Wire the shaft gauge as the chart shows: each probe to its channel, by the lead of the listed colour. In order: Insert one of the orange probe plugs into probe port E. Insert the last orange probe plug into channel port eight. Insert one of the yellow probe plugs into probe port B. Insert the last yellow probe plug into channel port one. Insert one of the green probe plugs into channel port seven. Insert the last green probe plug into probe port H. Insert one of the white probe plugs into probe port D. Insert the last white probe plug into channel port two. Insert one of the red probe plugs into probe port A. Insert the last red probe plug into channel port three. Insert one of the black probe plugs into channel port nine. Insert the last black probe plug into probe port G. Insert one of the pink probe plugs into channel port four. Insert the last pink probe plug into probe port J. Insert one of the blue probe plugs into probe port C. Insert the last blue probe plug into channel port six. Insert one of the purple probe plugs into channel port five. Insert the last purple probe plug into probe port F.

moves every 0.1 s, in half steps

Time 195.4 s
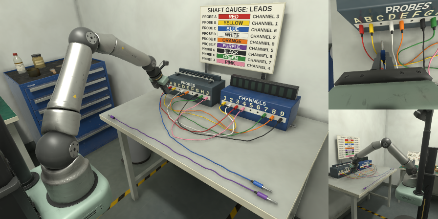C529 R497624526535587536572500430012e426531441

R542504544
R533512535
R523520524
R517520519
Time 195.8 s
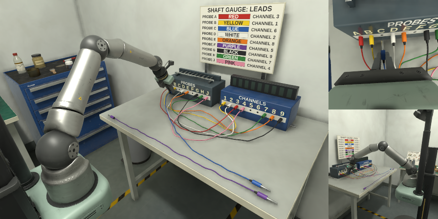C529 R504627533534587536572500430012e432539446

R514516515
R514508515
R516504516
R518502517
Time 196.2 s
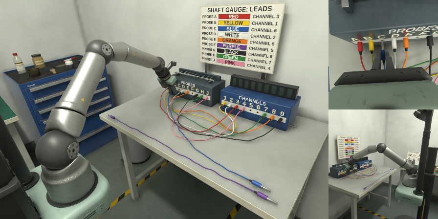C529 R507629537534587536572500430012e435544449

R518500517
R517500519
R517498519
R517500519
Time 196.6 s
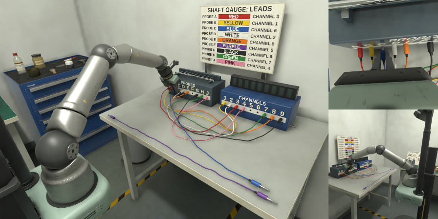C529 R510629540534587535572500430012e438549451

R518500517
R518500517
R516500516
R514500515
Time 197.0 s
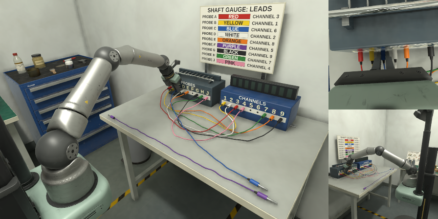C529 R512629542534588535572500430012e440552452

R511500513
R508500509
R504500505
R502500501
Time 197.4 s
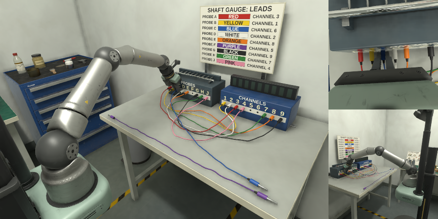C529 R512629542534587535572500430012e440552452

R497500496
hold
hold
R497500496498500499510
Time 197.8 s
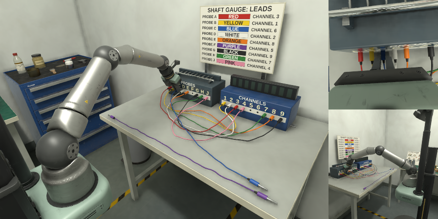C529 R512629542535587536572500431012e440550452

hold
hold
hold
hold
R497490498
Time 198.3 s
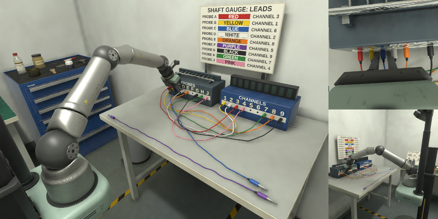C529 R512629541535587536572500430022e439550452

R492478493
R488460484500502500500
R488448473
R496448445500506500500
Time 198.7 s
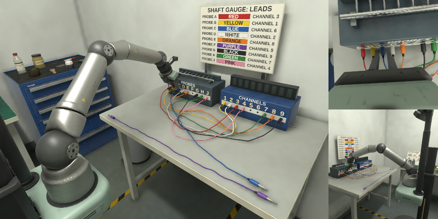C529 R509621538535587535571500430022e436543448

R509460418500512500500
R524478404500518500500
R535494398499524502500
R535502396499528502500
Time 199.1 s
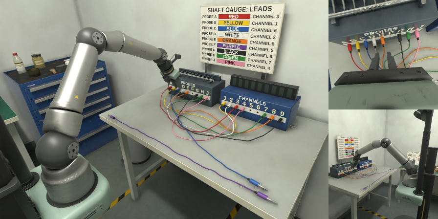C529 R513615521539586532564500423022e433531439

R535502396500530500500
R535502396500532500500
R538502395498532499500
R536502394498530499500e489486487
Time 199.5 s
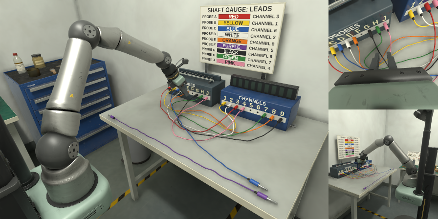C529 R522616495546586521541500409022e430525433

R536502394500530500500
R535502396499532502500
R538502395497532501500
R535504396498532499500
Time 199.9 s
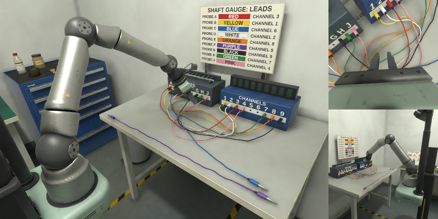C529 R530616471549587509519500402022e430523430

R535502396500532500500
R537502397500530500500
R537502397500530500500
R535502396500532500500
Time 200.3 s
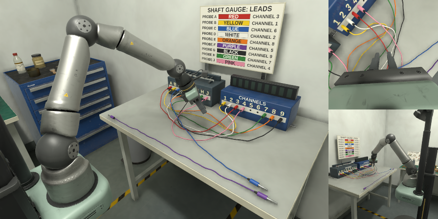C529 R538617448550587498495500400022e433522428

R536500394498532499500
R536502396498530499500
R536502396500530500500
R536502396500532500500
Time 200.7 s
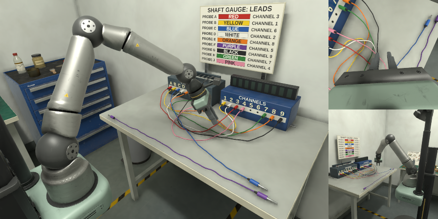C529 R546617425548587486472501404022e439522427

R536502396499532502500
R535502396500530500500e543518501
R536502396500530500500e546520500
R536502399498530499500
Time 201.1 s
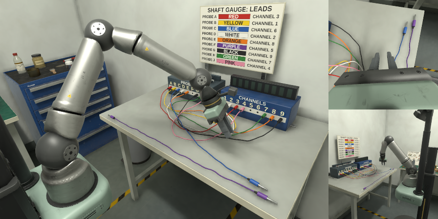C529 R553617405544587477452500412022e448526426

R537502397498530499500
R535502398500526500500
R534502400500522500500
R530514409500516500500
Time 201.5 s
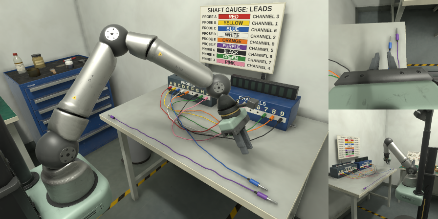C529 R562618379537587467433500425022e460530422

R525530427500510500500
R517542454500506500500
R507546479
R504534493
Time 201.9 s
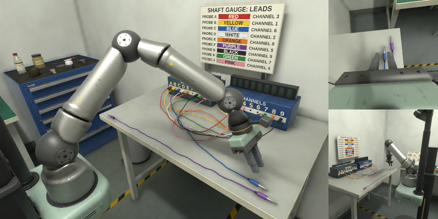C529 R565626368535587465429500429022e469535418

R499522497
R500510500
hold
R500500500
